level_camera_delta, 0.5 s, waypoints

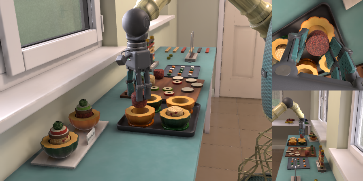R -2 315 913, 1 100 0, -47 0 88, 51. Camera 431, -1 32 95, 100 4 0

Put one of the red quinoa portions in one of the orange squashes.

R501524498500500501499
